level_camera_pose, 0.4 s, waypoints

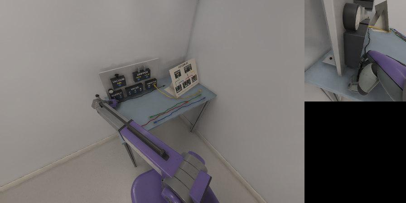R -387 775 718, -23 85 47, 89 0 45, 9, tips 17 28 104, 17 68 105, 7 36 85, -8 32 78, -18 32 70. Base. Camera 775, 0 72 70, 100 0 0
R403694430477585547589500545009t500500500i500500500m500500500r500500500l500500500 B500500500

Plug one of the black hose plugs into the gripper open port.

R409695419473589537581500559009t499501500i500499500m500500502
